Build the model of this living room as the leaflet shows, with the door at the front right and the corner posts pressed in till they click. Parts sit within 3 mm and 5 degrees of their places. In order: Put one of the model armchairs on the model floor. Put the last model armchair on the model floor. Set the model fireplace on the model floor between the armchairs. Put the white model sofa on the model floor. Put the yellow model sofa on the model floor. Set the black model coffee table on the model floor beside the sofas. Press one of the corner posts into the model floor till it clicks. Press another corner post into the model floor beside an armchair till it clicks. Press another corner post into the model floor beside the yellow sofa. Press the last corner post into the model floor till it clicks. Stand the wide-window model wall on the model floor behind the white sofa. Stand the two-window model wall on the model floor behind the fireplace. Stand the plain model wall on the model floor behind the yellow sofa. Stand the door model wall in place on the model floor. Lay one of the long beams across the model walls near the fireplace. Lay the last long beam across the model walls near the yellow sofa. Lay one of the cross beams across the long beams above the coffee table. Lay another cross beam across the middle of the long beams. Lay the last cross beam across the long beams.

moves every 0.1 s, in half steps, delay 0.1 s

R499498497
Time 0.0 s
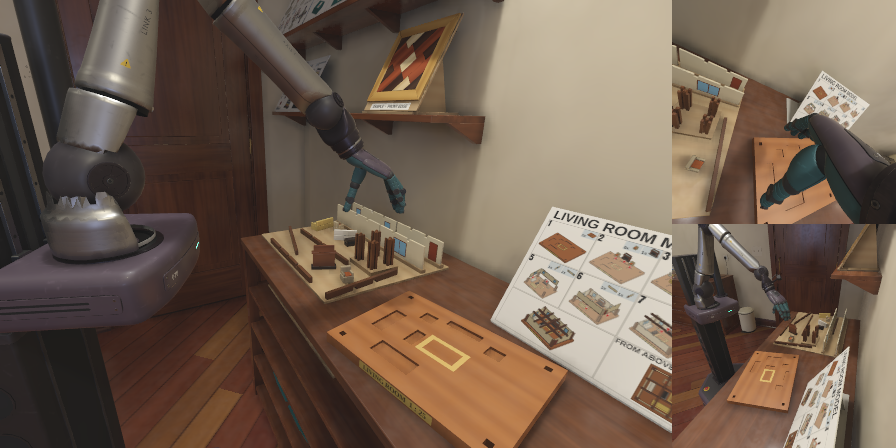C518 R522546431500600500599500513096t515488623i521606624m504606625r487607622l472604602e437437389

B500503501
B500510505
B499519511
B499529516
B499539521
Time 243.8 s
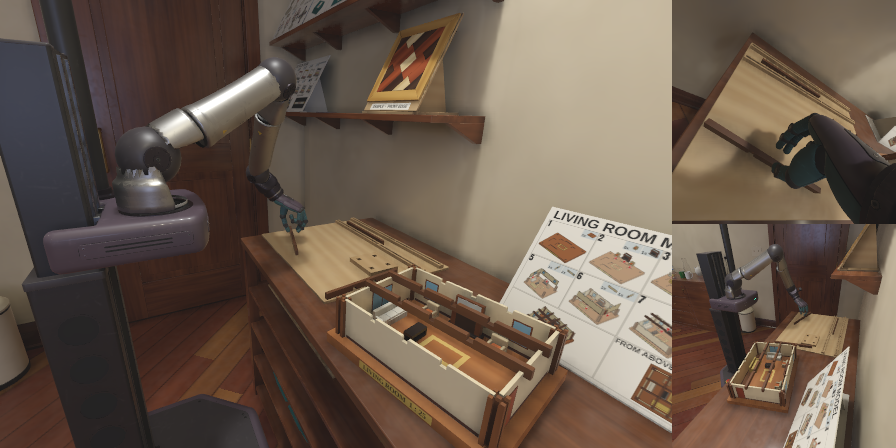C518 R464596530500600500598500522020t515529625i523564626m506564626r490540566l479539559e463477470

R500542497t500506500i500494500m500495500
R500540497
R497532498t500506500i500494500m500494500
R498518499t500505500i500494500m500494500
Rt500505500i500494500m500494500
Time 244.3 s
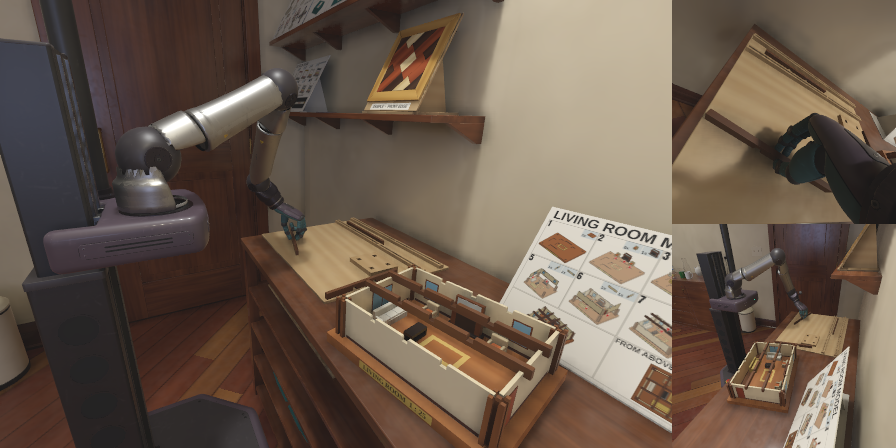C518 R464603530500600500598500521009t515535625i523558626m506559626r490540566l479539559e464482473

R500502497t500502499i500498499m500499499
Rt501508497i499497498m500498498r500501499l500500499
Rt501513495i499495497m499496497r500500497l501500497
R500498497t501514495i499493497m499494497
R500486497r500500497l501501497
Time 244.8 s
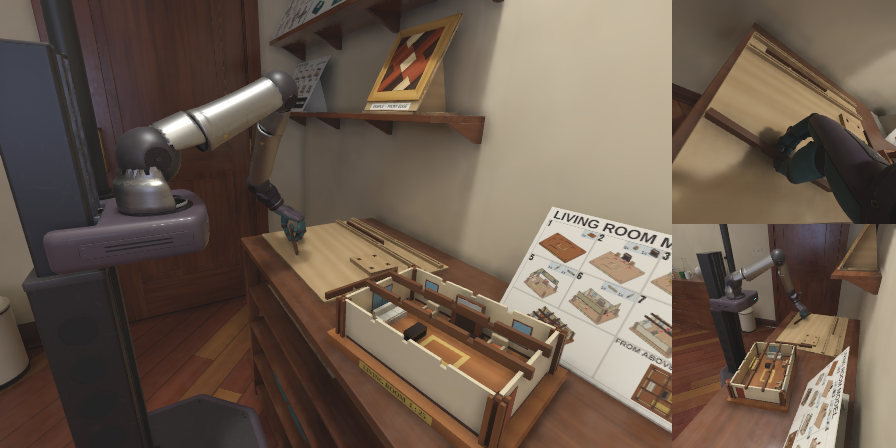C518 R464604530500600500598500521006t515536624i524557626m506557625r490540565l479539558e464483473

R500472497r500500497l501500497
R498460499r500500497l500500498
R501456496r500500497l500500498
R508462483500504500500
R517470465500508500500r500501497l500501498
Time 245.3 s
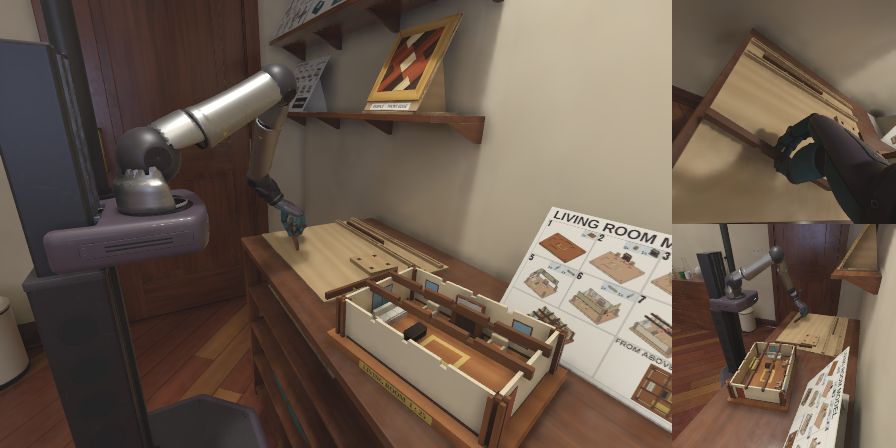C518 R464599530500600500598500521005t515537624i524557625m506557625r490540560l479539554e463480471

R534474438500514500500
R548474413500520500500e524464440
R560472392500524500500t502513496r499501498l500501499
R565470378500528500500
R569468374500528500500
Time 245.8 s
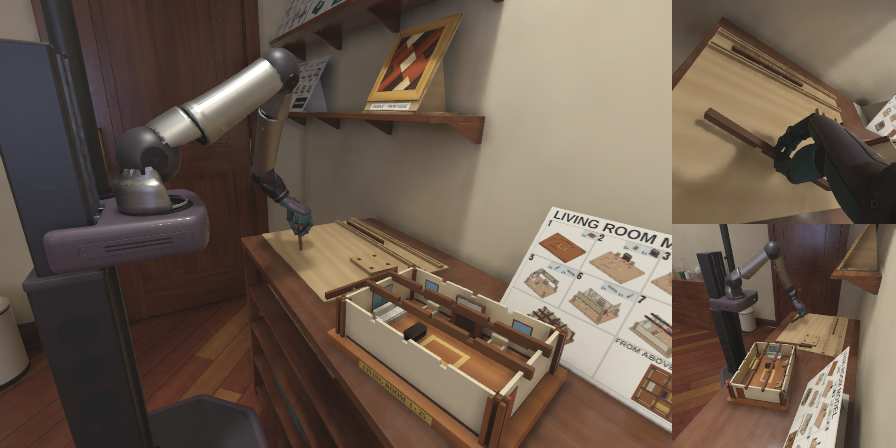C518 R473594516500600500600500510005t515537624i524557625m506557625r490541557l479541552e466473463

R570466372500530500500r500502499l500501499
R570468372500530500500
R570468369500530500500
R570468369500530500500
R569466371500530500500e491458411
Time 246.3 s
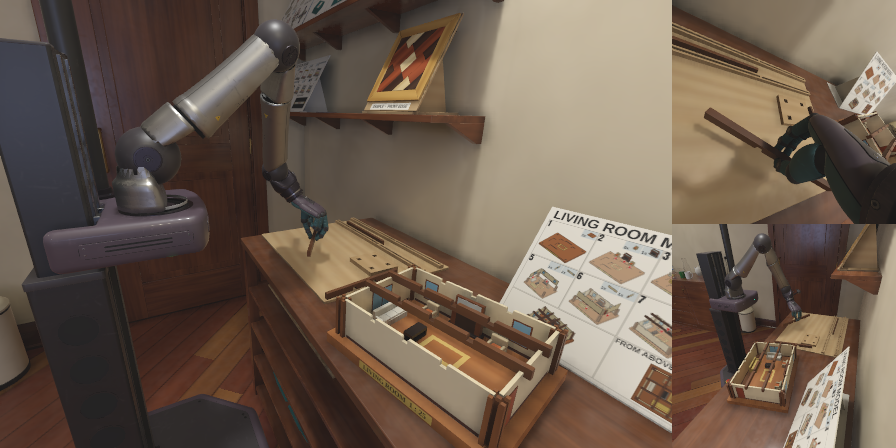C518 R487587491500600500599500490005t515537624i524557625m506557625r490543556l478542551e468463446

R570466372499530502500
R570468372499530502500
R570468372500530500500
R569468371500530500500
R570466369498530499500
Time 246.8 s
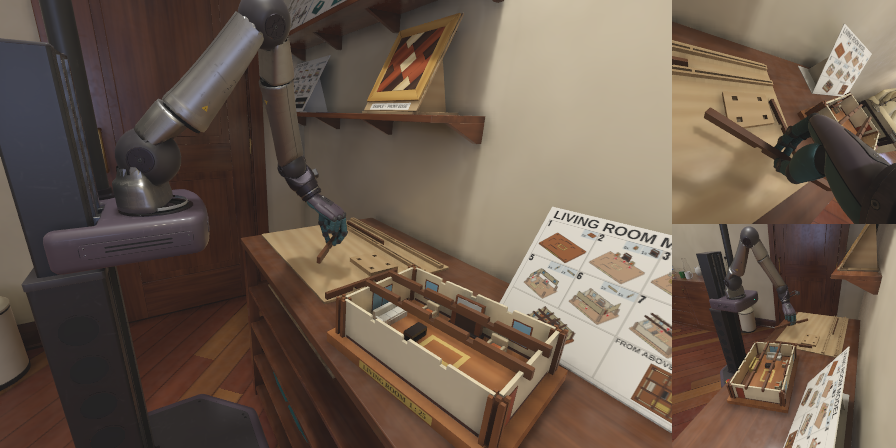C518 R501581467500600500595501470005t515537624i524557625m506557625r490543556l478542551e465454429

R569466371498530499500
R570466372498530499500
R570468372500530500500e481484440
R570468372500530500500
R570468372500528500500
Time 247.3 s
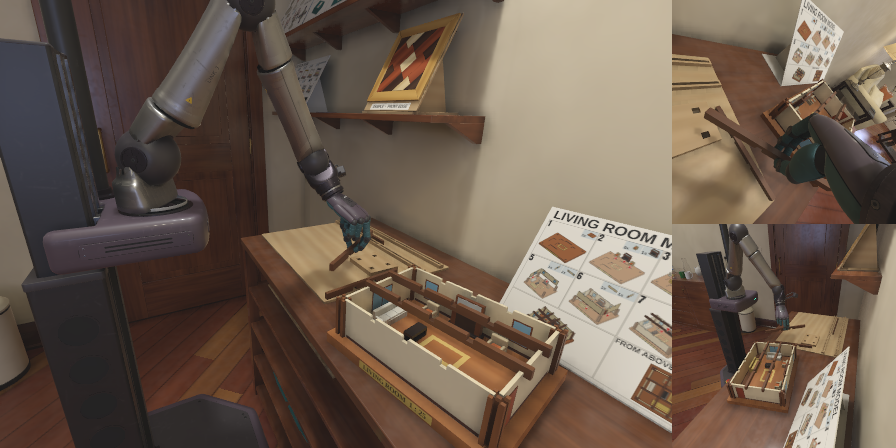C518 R515575441500600500587500451005t515537624i524557625m506557625r490543556l478542551e460449417

R570468372498528499500
R570468372498530499500
R569470374501530498500
R568476375501530498500
R564486380500528500500
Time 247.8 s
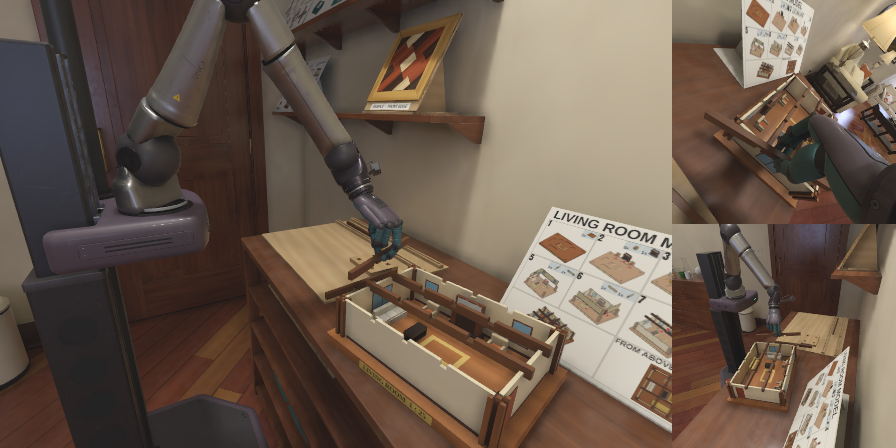C518 R528570419500600500577500436005t515537624i524557625m506557625r490543556l478542551e458448407

R561498387498526499500
R550516404498522499500
R537530427498516499500
R521534453
R510530477
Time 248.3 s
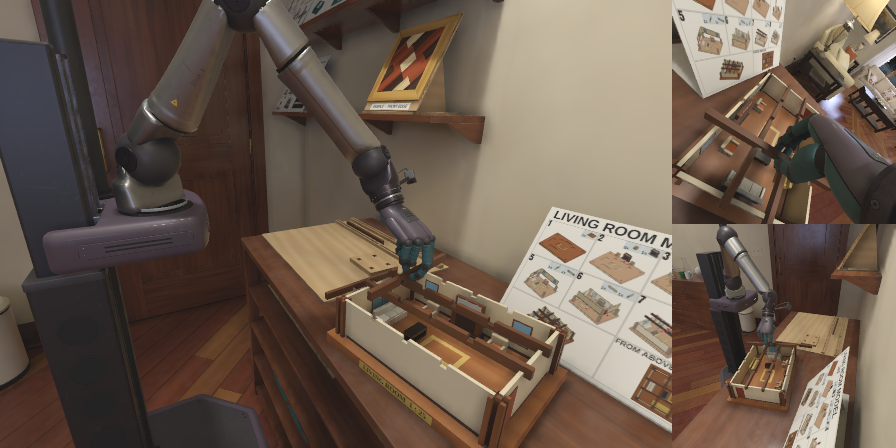C518 R540571397500600500564500424005t515537624i524557625m506557625r490543556l478542551e462453400

R503520492
hold
Ri498492497
hold
hold
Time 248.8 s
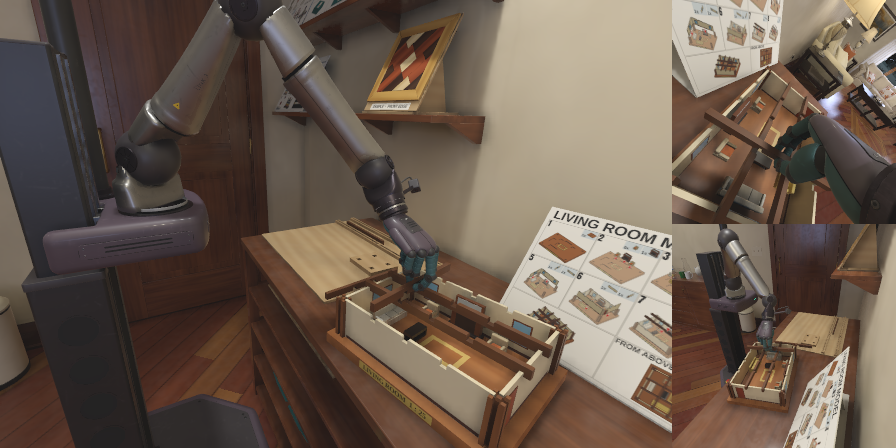C518 R541575396500600500564500423005t515537624i524557625m506557625r490543556l478542551e465456400

hold
R497500500
R496500502
R498500503502500501500
R498498503
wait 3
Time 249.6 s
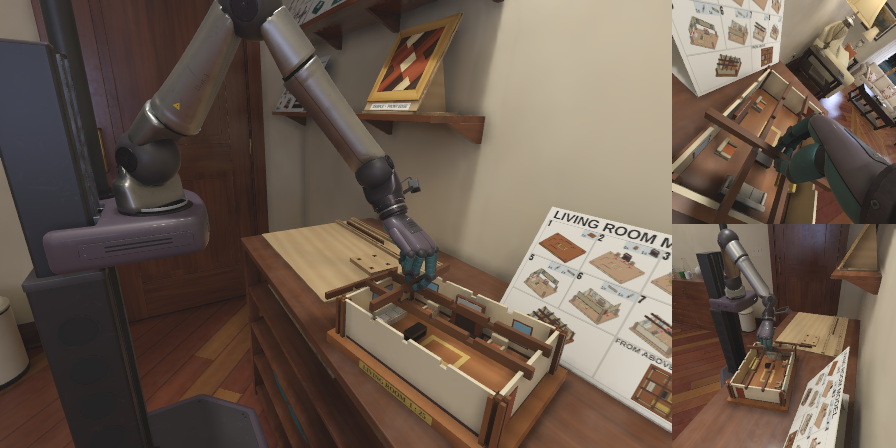C518 R541575396499600500564500423005t515537624i524557625m506557625r490543556l478542551e466456399

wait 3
R497500498497502498500
R497502498495504496500
R496508499
R496514499
R496518499
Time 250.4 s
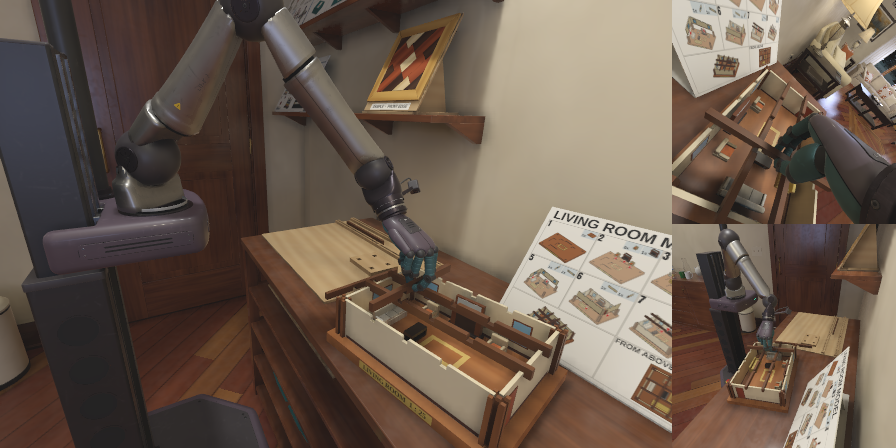C518 R541575396501600499563498422005t515537624i524557625m506557625r490543556l478542551e466456400

R497520500
R498520499
R498520499
R498518499
R497516500
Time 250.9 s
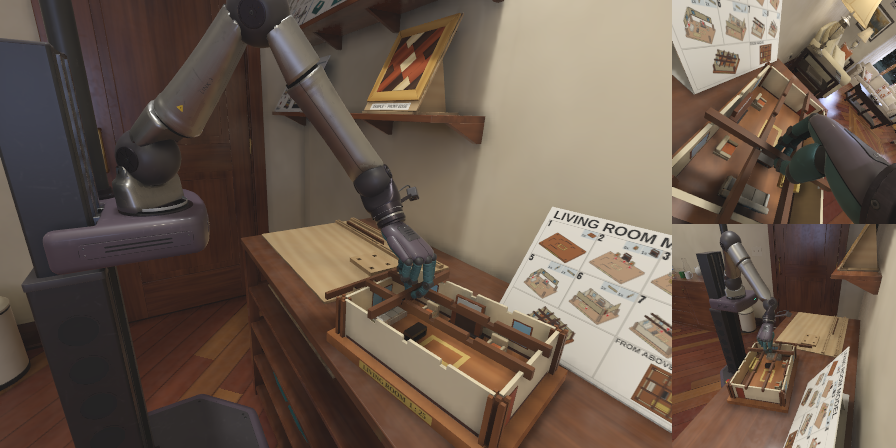C518 R541579396501600498562498422005t515537624i524557625m506557625r490543556l478542551e468459401

hold
R497506500
hold
hold
hold
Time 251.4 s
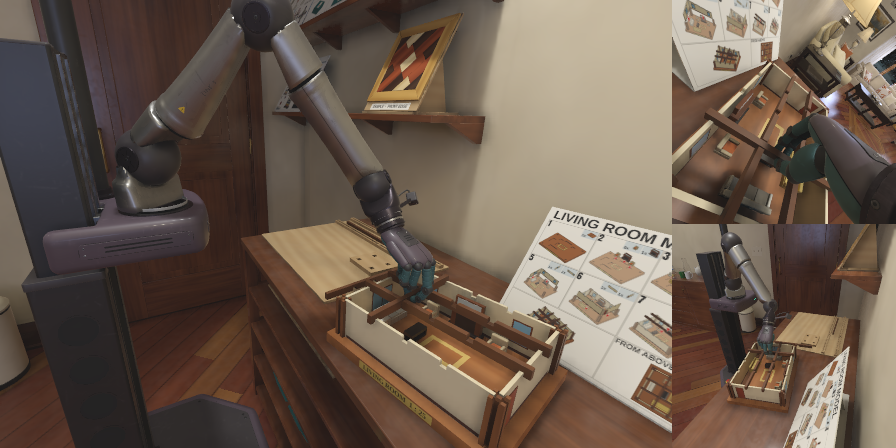C518 R541582396501600498562498422005t515537624i524557625m506557625r490543556l478542551e470460401

R500500500t502510497i499494498m500495498
Rt501503499i500498499m500498499
Rt500499500i500501500m500501500
R497498500t500497500i500503500m500503500
R497486500t500495500i500505500m500505500
R498470503t500494500i500507500m500506500r500498504l500498504
R492444517t500496500i500505500r500499504l500499503
R486428537500502500500r500498507l501498506
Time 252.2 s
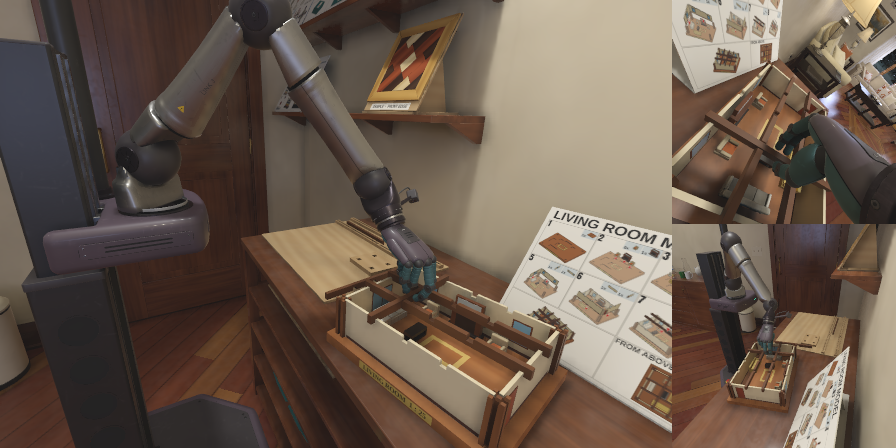C518 R541580396501600498562498422016t515531624i524562625m506562625r490542557l478541551e469459401

R476434570l500500503
R465454600502504501500r500500504l500500503
R458484622r500500502l500500502
R455506632502504501500r500500502
R452524635502504501500
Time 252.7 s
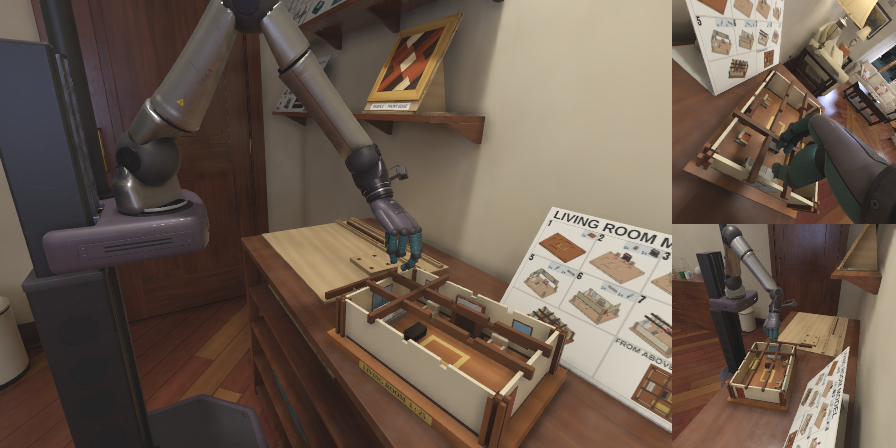C518 R536570409501600499561498421020t515529624i524564625m506564625r490541564l478540557e463452406

R453536634502506501500r500500501l501500501
R454546629r500500501
R456556623502504501500
R461566612502504501500l500499501e547552560
R466576598
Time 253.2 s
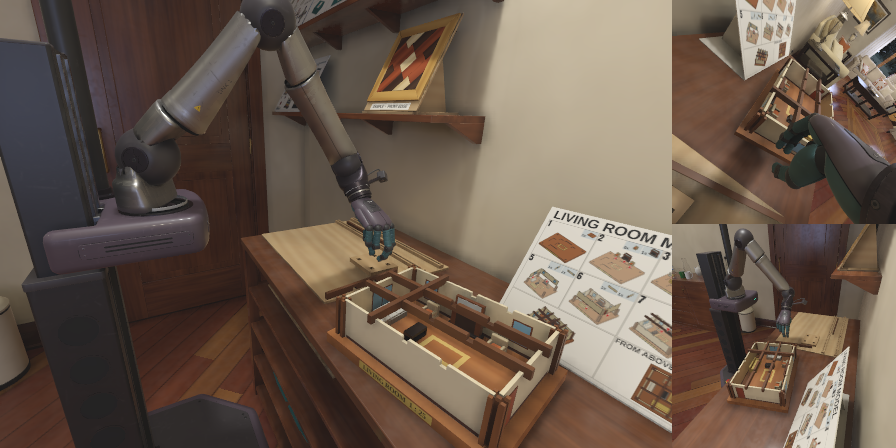C518 R528577436500600499558499419020t515529624i524564625m506564625r490540566l479540559e469457419

R473580573
R482578549
R489564527
R494544511
R498526503
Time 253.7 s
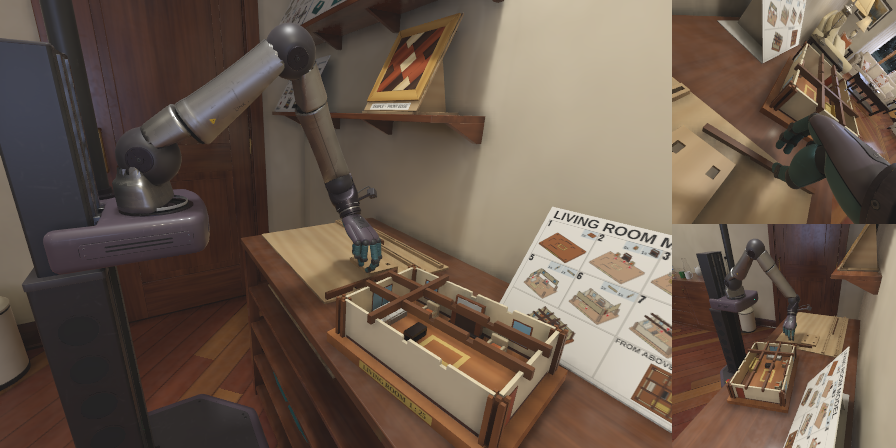C518 R523592450500600500557500418020t515529624i524564625m506564625r490540566l479539560e477468429

hold
R498506499
hold
hold
hold
hold
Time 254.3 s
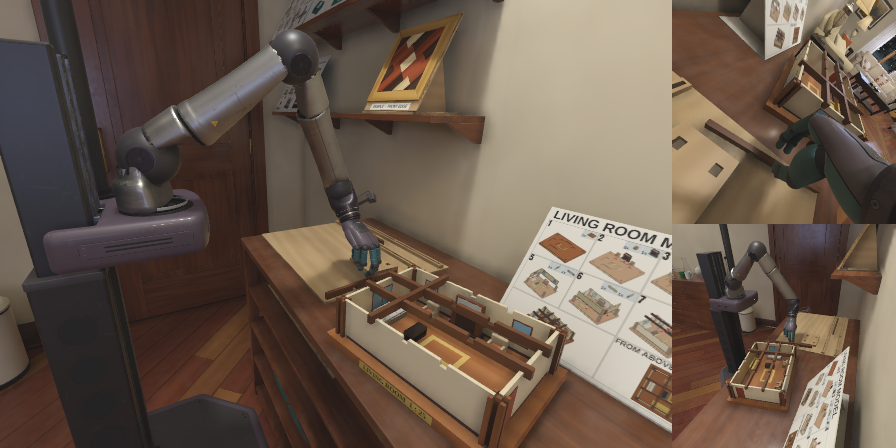C518 R522596450500600500557500418020t515529624i524564625m506564625r490540566l479539560e479470430

hold
hold
R500498497
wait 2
R498510499
R497522500
R497536500500502500500
R498542499t500505500i500496500m500495500
R498540499
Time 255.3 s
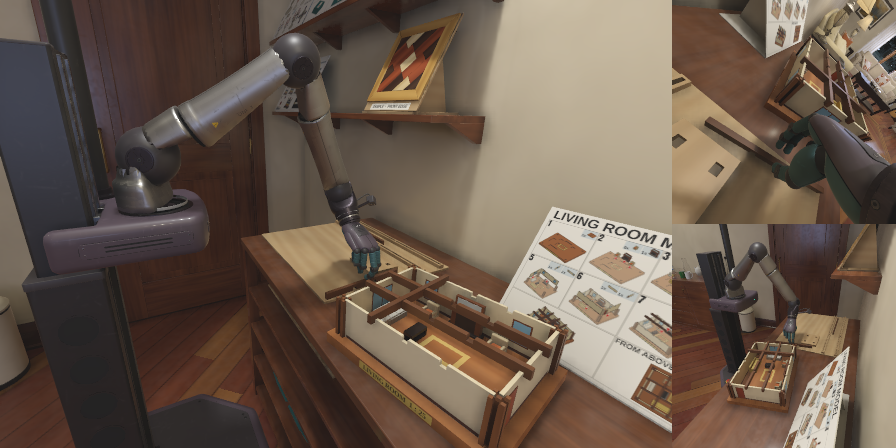C518 R522598450500600500557500418020t515529624i524564625m506564625r490540566l479539560e480472431

R498532499t500505500i500495500m500495500
R498520499t500505500i500495500m500495500
Rt500504500i500495500m500495500
Ri500495500m500497500
Rt500503499i500499500m500499499
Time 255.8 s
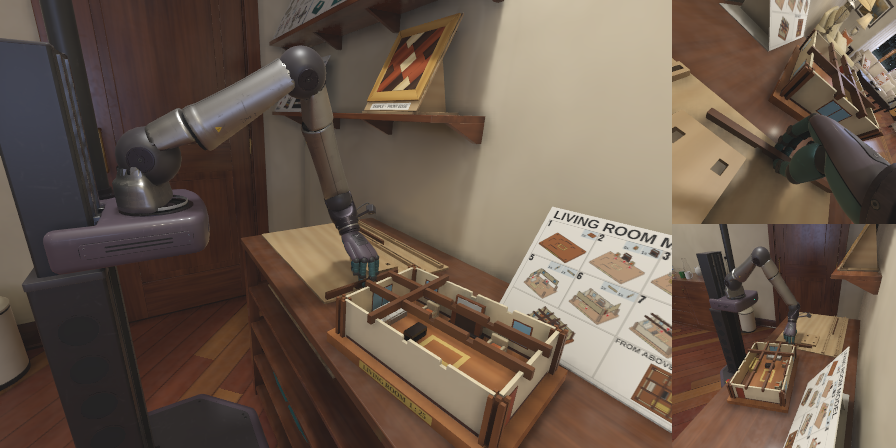C518 R522604450500600500557500418008t515535625i524558626m506558626r490540566l479539560e482477432

Rt501508497i499498499m500497498r500500499l500500499
R498498499t501513495i498495497m500495497r500500497l501500497
R498488499t501514495i498494497m500494497
R498472499r500500497l501501497
R498446499t501512496r500500497l501501497
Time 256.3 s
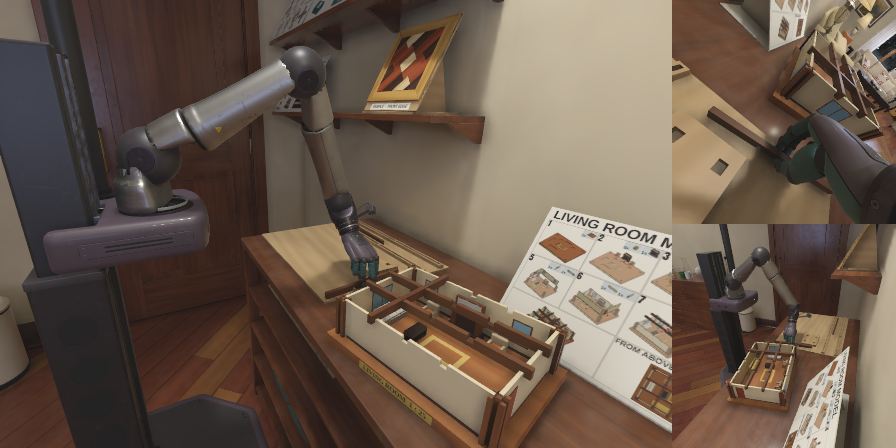C518 R522604450500600500557500418005t515537624i523557625m506557625r490540564l479539558e482477432

R501420496m499494497
R504402488r500500497l500500498
R509392476
R515392458500498500500r500501497l500500498
R524398440
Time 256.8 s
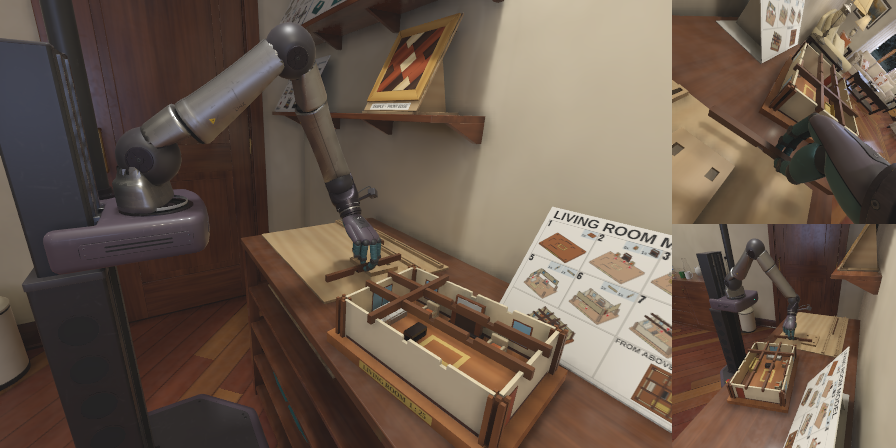C518 R523590449500600500557500418005t515537624i523557625m506557625r490540560l479540554e476466428

R533412419500496500500
R540428404r499501498l500501499
R546444393500496500500
R549458383500496500500
R551472377r500501499l500501499
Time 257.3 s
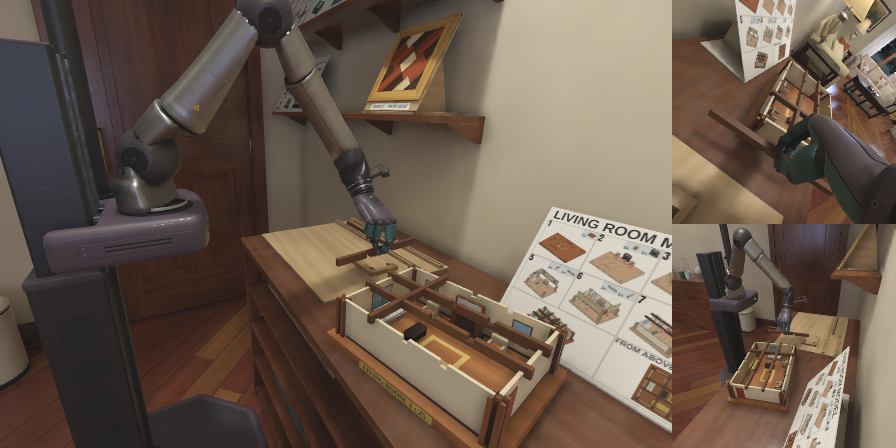C518 R530573434500600500558500419005t515537624i523557625m506557625r490542557l479541552e467455416

R552480373498496499500
R553488371498496499500
R552492373
R552496376501496498500
R551498377501496498500
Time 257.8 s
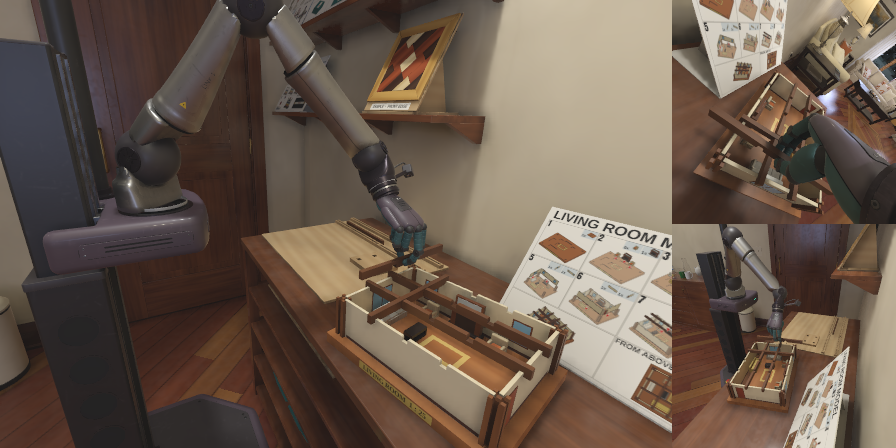C518 R540569410500600500561500420005t515537624i523557625m506557625r490542556l478542551e465454405

R548502380500496500500
R545508388500496500500
R539516406498496499500
R530524427
R519526454
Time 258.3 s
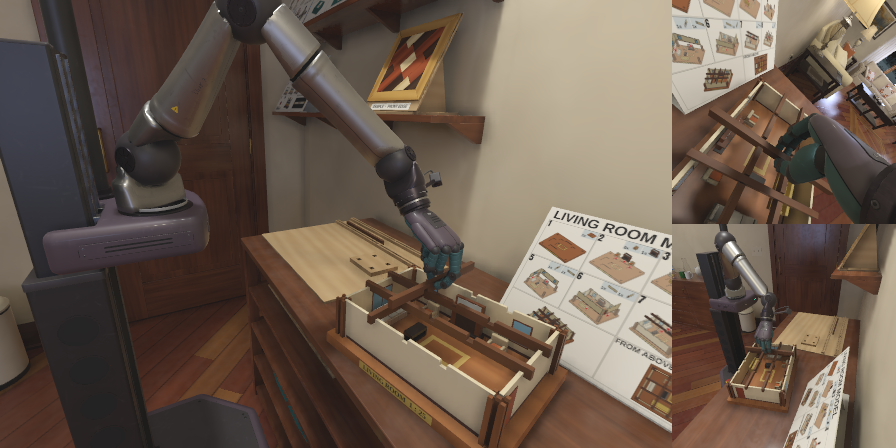C518 R550570387499600500563501422005t515537624i523557625m506557625r490542556l478542551e467459394

R509524476
R502516491
R498508499
hold
hold
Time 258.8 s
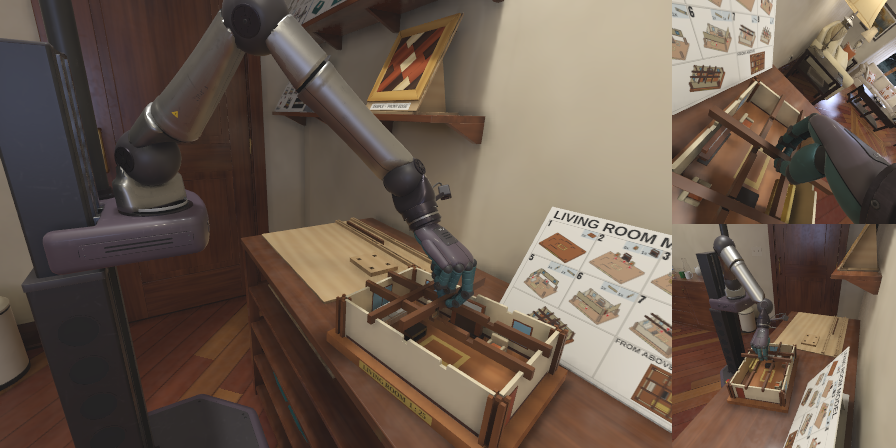C518 R553575381500600500563500422005t515537624i523557625m506557625r490542556l478542551e469463392

hold
hold
hold
hold
R498498503
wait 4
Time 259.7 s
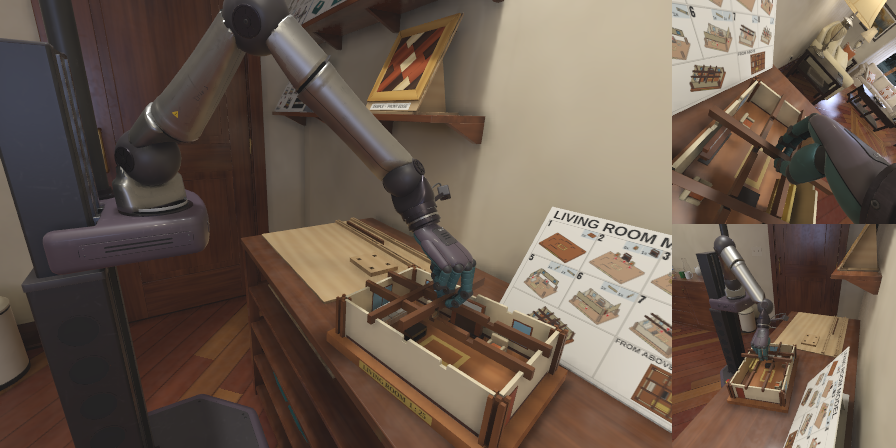C518 R553575382500600500563500422005t515537624i523557625m506557625r490542556l478542551e469463392

hold
Rt500512496i500494498m500494498
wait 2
R497500500498496499500
R496502502497492498500
R496506502
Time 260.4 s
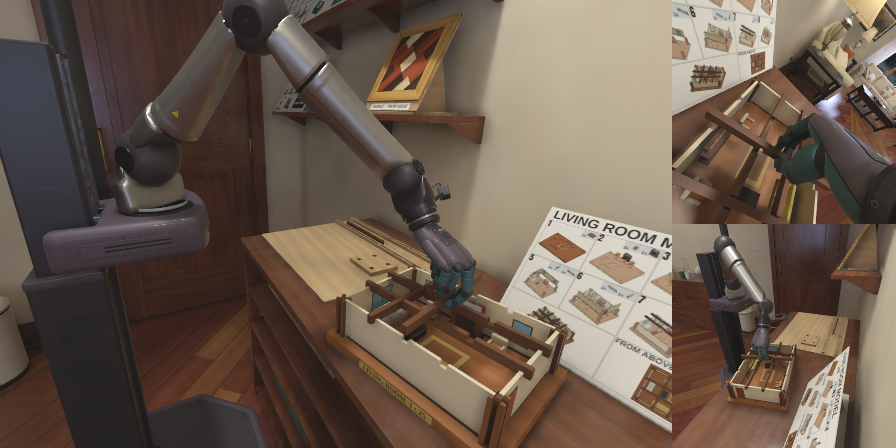C518 R553575382500600499563500423005t514537624i524557625m506557626r490542556l478542551e469463392

R494512501
R497516500
R497520500
R497520500
R497520500
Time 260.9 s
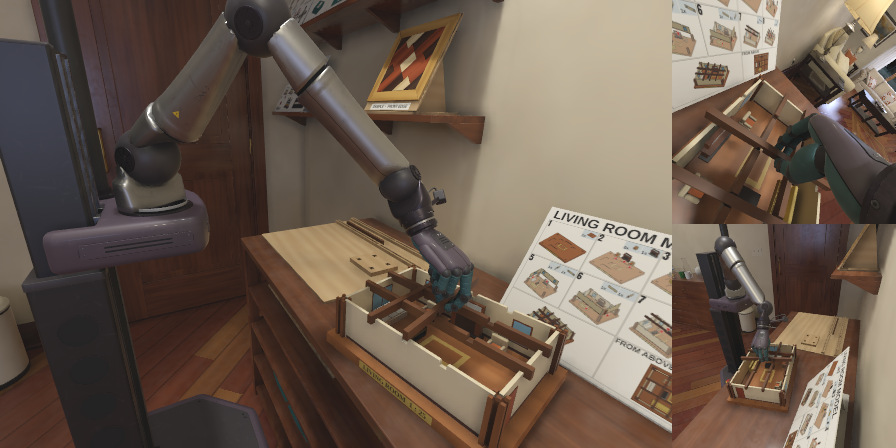C518 R553577382501600498566498425005t514537624i524557625m506557626r490542556l478542551e470463393

R497518500
R497516500
R497514500
hold
Rt502511497m499493497
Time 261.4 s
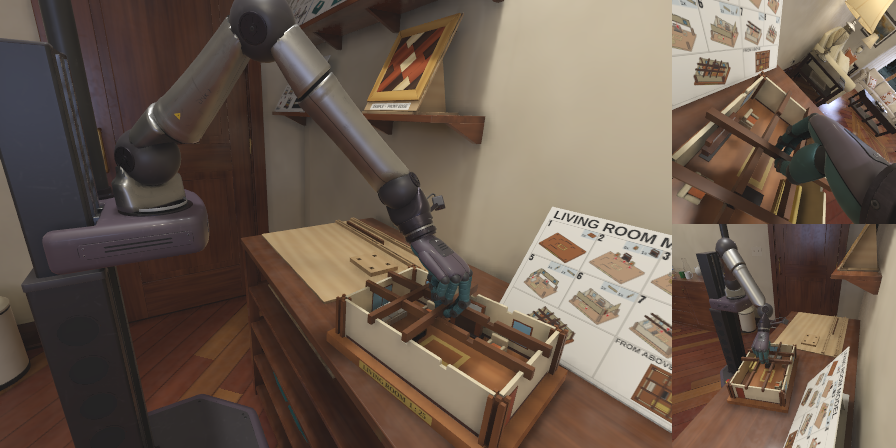C518 R553580382501600498566498425005t514537624i524557625m506557625r490542556l478542551e471465393

hold
hold
R497502500500502500500t503512496i499495499m500494497
R497498500498504499500
R496496502497506500500
R496492502496508499500
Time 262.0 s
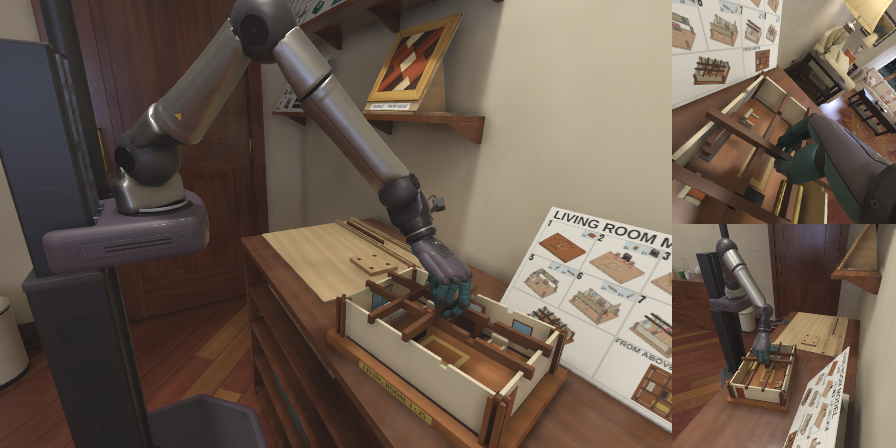C518 R553581382501600498565498424005t514536624i524556625m506557625r490542556l478542551e472465393

R496484502
R497474500498506499500
R497470500
R497472500
R497480500
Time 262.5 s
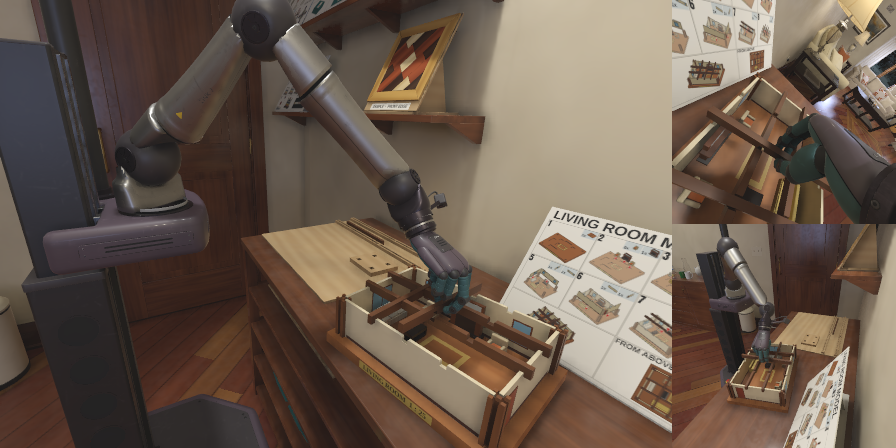C518 R553578382502600496562496422005t515536624i524557626m506557625r490542556l478542551e471464394

hold
hold
hold
hold
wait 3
R498500499501496496500
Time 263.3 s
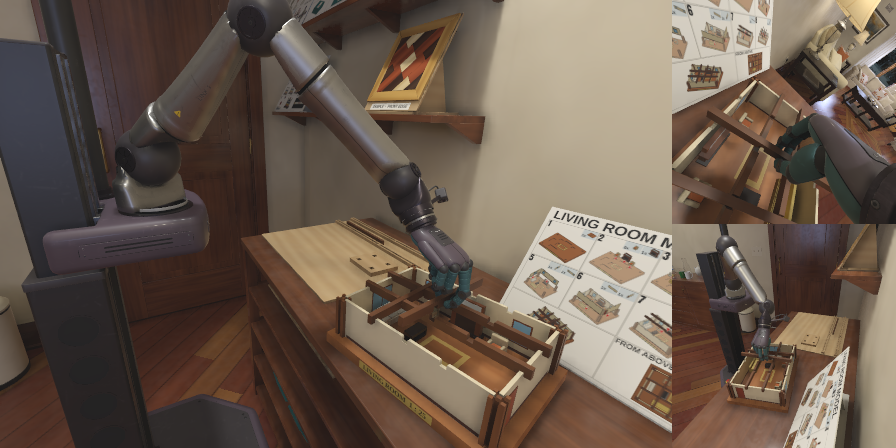C518 R553576382502600496562496421005t515536624i524557626m506557625r490542556l478542551e470463394

R500504497502494494500
R500510497
R498514499t503512496i498494497
R497518500
R497520500
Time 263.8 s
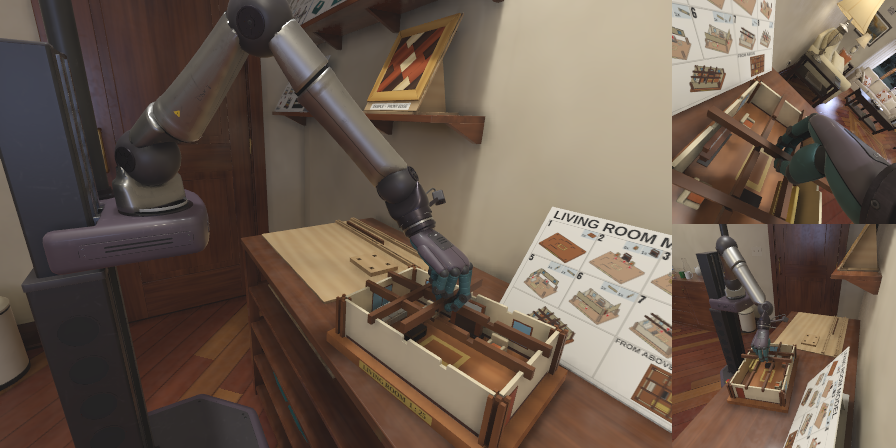C518 R553577382504600497564495423005t515536624i524557625m506557625r490542556l478542551e470463394

R497520500
R497520500
R499518502
R500516500
hold
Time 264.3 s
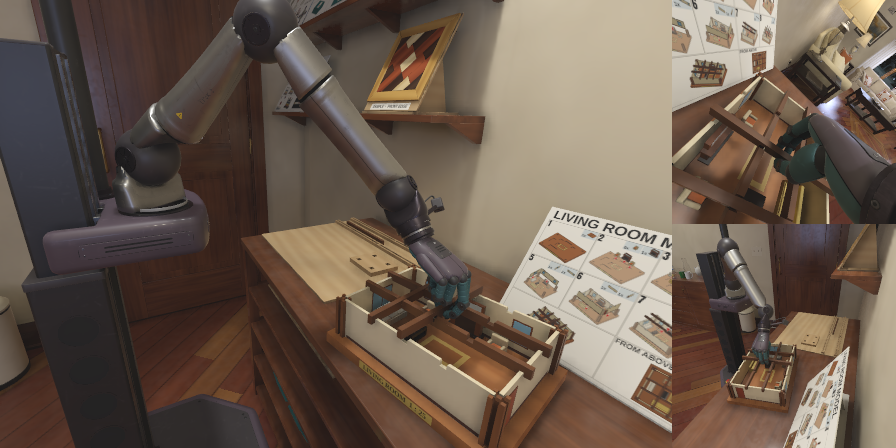C518 R553581382504600497564495423005t515536624i524557625m506556625r490542556l478542551e472465394

hold
R497508500
hold
Rt499505498i500498500m500499500
Rt498497503i501500502m500500503r500498510l501497509
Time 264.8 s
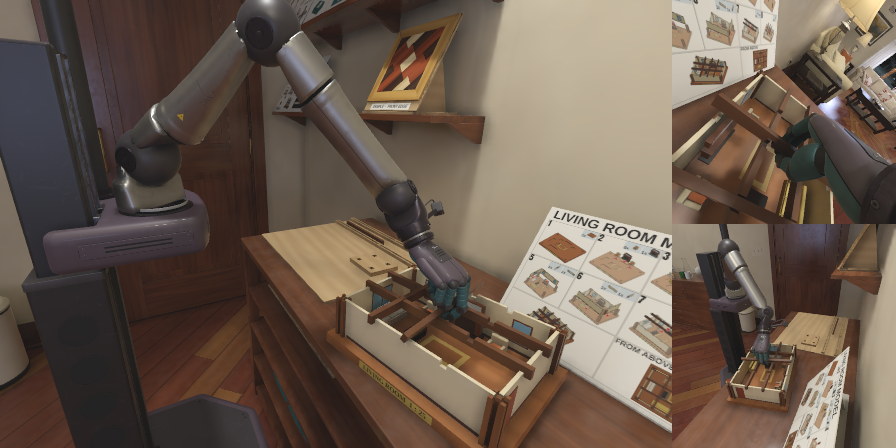C518 R553583382504600497564495423000t517543622i523554624m506552623r490542556l478542551e473466394

R497496500
R497490500t499499502i500497501m500498502
R497480500t500502499i499498499m500498499
R497472500t501508497i499495498m500496498r500500499l500501499
R497466500t501513495i499494497m500495496r500500497l501500497
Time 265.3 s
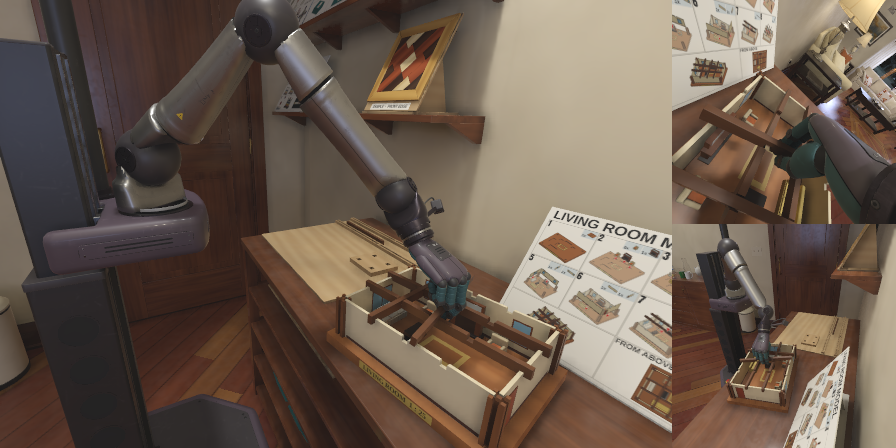C518 R553581382504600497564495423000t515541624i523552625m506551625r490540566l479539560e472465394

R497468500t501513495m500494497l501500497
R497472500r500500497l501500497
R497482500t501511496m499495498r500500497l501500497
hold
Rr500500497l500500498
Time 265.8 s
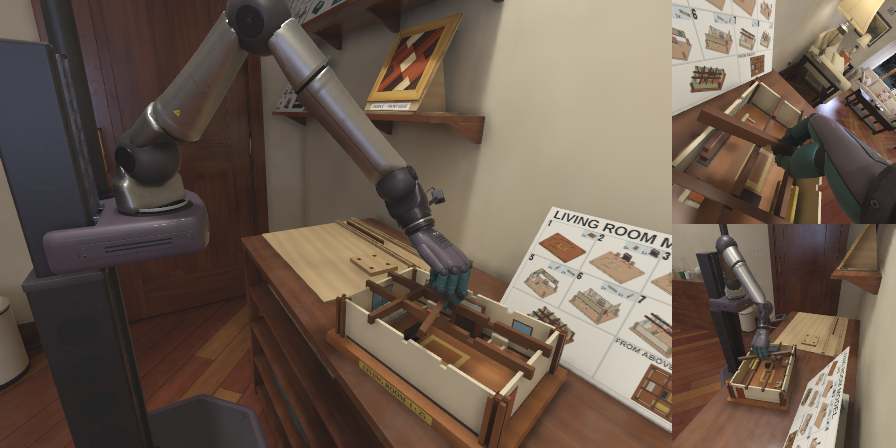C518 R553576382504600497564495423000t516544623i524552625m506550625r490540561l480539555e470462394

R497498500500500497500l500500498
Rr500501497
R497498500l500501498
R497498500500500500500r500501498
hold
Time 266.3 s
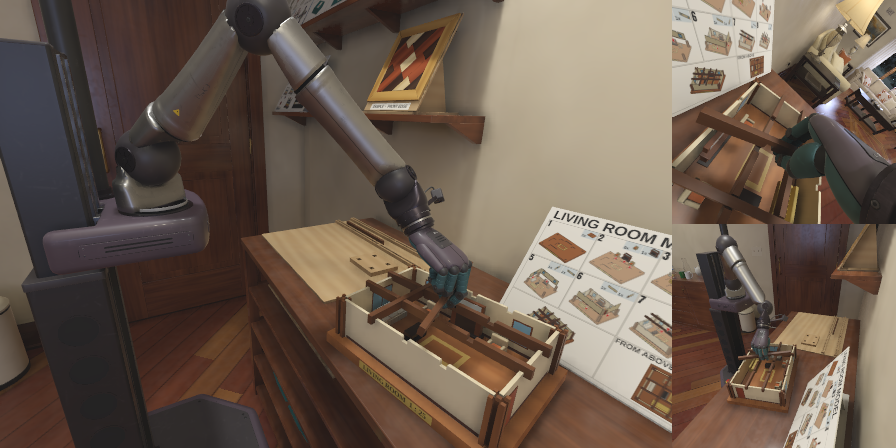C518 R553576382505600497564495423000t516544623i524552625m506550625r490541558l479539553e470462394

Rr500501499l500501499
hold
Rr499501499l500501499
Rr499501499l500501500
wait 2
R500498500498502499500
R499500502497504498500
R499504502494506495500
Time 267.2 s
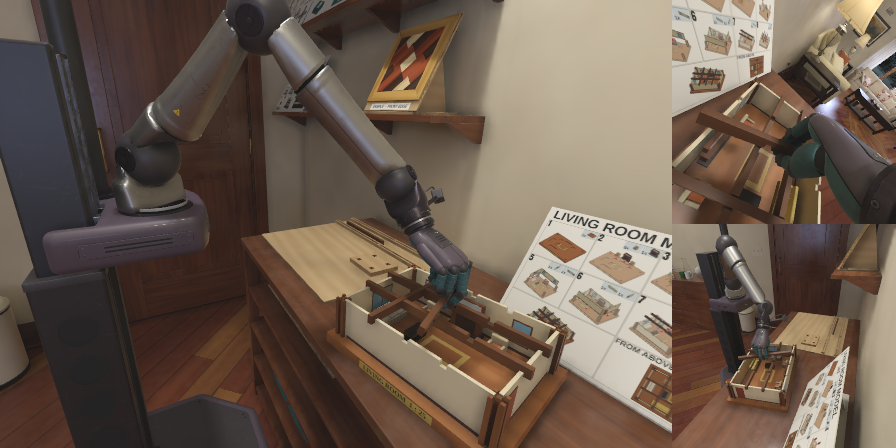C518 R553576382505600497563495423000t516544623i524552625m506550625r490543556l478542551e470462394

R498506503492510494500
R498508503488512493500
R498508503486516492500
R498510503485516490500
R498512503483518489500
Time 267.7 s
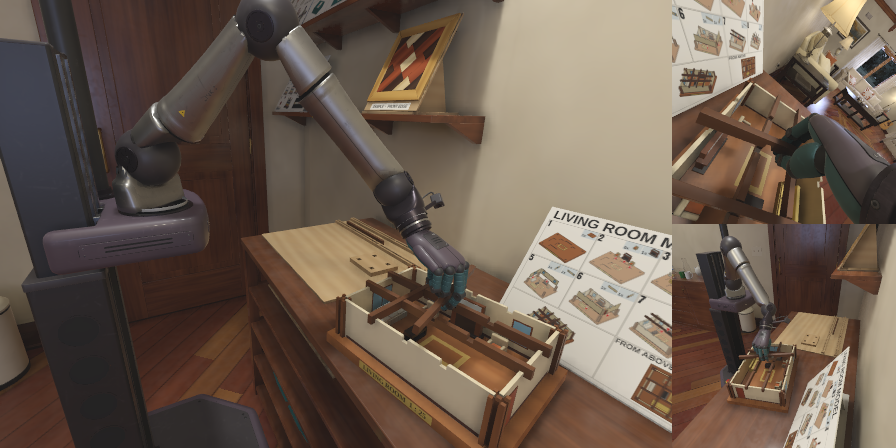C518 R553578382509599490557487419000t516544623i524552625m506550625r490543556l478542551e472463398

R498512503482518491500
R498512503483518492500
R499510502485516493500
R499508502485514493500
R499506502489510494500
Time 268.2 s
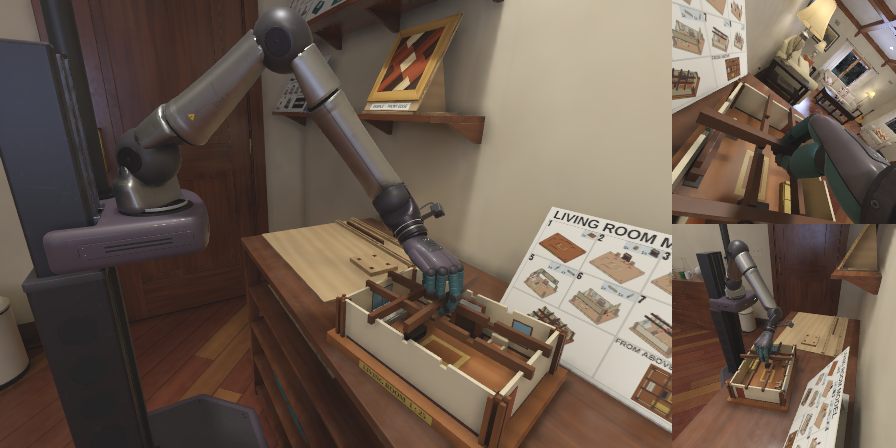C518 R553580382513597478546475415000t516544623i524552625m506550625r490543556l478542551e477468405

R499504502491508495500
R499502502
hold
hold
hold
